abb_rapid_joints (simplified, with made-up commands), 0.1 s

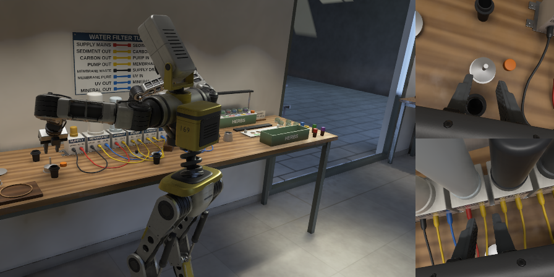R joints 108 39 -120 103 -111 66 -90, 540 -210 162, 46 -16 -87, -33 -94 0, 24. L joints 101 52 -121 96 -102 41 -148, 558 248 117, 47 -17 -86, -33 -94 0, 37. Torso joints 421. Base. Camera -863 1154 727, 52 -80 -31, -83 -56 7
T_ROB_R: MoveAbsJ [108.1,38.9,-119.6,102.5,-111.0,66.3,-90.3], v10, fine, tool0;
T_ROB_R: g_MoveTo 24.4;
T_ROB_L: MoveAbsJ [101.4,51.7,-120.5,96.2,-101.6,40.9,-147.7], v10, fine, tool0;
T_ROB_L: g_MoveTo 36.9;
Set_torso [420.9];
Set_base [0.0,0.0,0.0];

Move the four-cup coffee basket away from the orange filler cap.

T_ROB_L: MoveAbsJ [98.3,48.4,-120.4,92.0,-102.4,39.0,-147.3], v200, fine, tool0;
T_ROB_L: g_MoveTo 33.9;
Set_base [0.1,-0.1,0.0];
